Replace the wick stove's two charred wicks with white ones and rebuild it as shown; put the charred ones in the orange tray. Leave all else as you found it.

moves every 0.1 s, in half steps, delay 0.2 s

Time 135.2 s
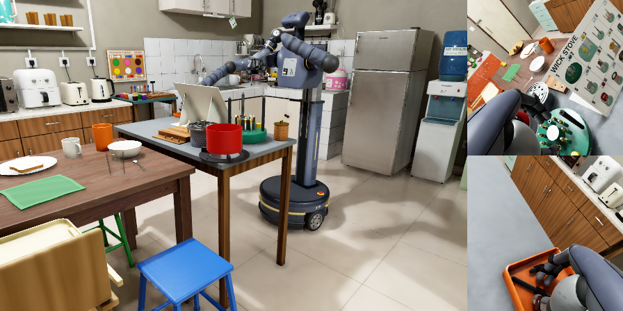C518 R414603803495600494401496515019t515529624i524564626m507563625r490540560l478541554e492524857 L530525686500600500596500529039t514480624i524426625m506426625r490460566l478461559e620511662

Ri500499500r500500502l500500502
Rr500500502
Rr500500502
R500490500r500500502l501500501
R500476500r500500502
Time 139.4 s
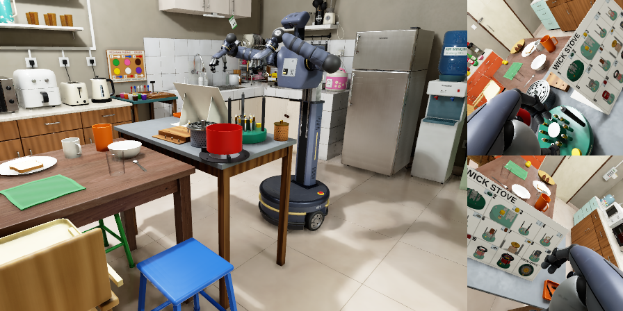C518 R476526776500600500418500443065t515507624i523587625m507586625r490540566l478539560e495495870 L534525683500600500594500533039t514480624i524426625m506426625r490460566l478461559e625511662

R502498497 B500500549
B500500555
B500500562
R501500499 L501500499 B500500568
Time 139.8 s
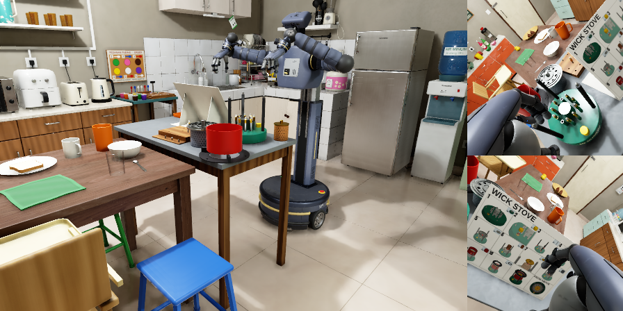C518 R481525756500600500427500432065t515507624i523587625m507586625r490540566l478539560e486495851 L553525672500600500588500547039t514480624i524426625m506426625r490460566l478461559e646511665

B500500572
B500500575
L503498500 B500500578
B500500579
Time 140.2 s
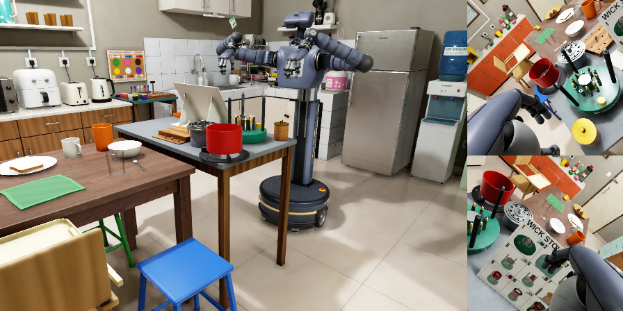C518 R494526727500600500444500417065t515507624i523587625m507586625r490540566l478539560e478495821 L583525661500600500576500565039t514480624i524426625m506426625r490460566l478461559e675511675

B500500579
B500500578
B500500576
B500500573
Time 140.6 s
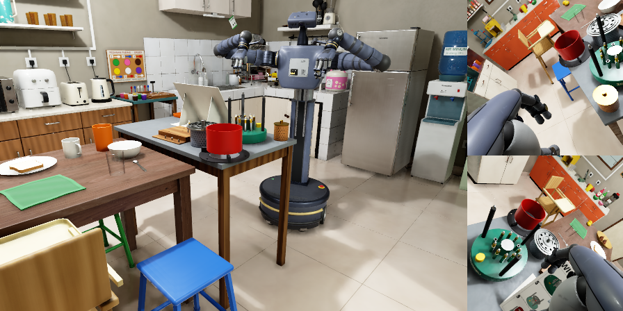C518 R516526700500600500466500406065t515507624i523587625m507586625r490540566l478539560e478495787 L618525657500600500558500582039t514480624i524426625m506426625r490460566l478461559e704511693

B500500568
L499500502 B500500562
B500500556
L498500500 B500500550
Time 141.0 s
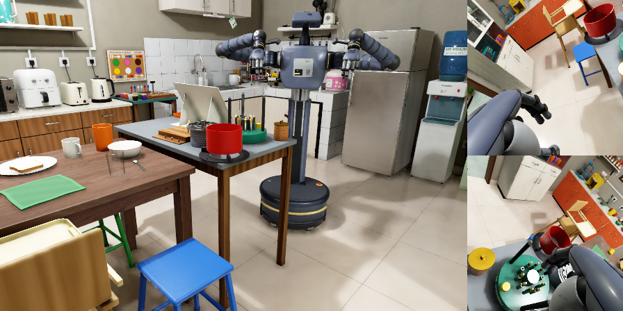C518 R540526681500600500486500401065t515507624i523587625m507586625r490540566l478539560e483494758 L648525661500600500539500592039t514480624i524426625m506426625r490460566l478461559e724511714

B500500542
R498500500 L498500500 B500500533
R496500502 B500500524
B500500515
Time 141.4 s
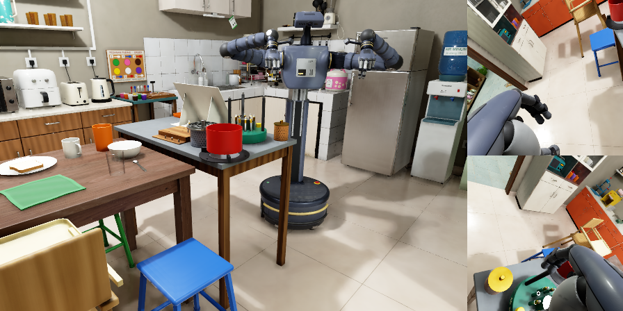C518 R556525672500600500500500400065t515507624i523587625m507586625r490540566l478539560e490494741 L666525666500600500526500596039t514480624i524426625m506426625r490460566l478461559e735511729

R496500502 L496498500 B501500506
B506500507
L498500498 B515500517
R502502494 B526501531
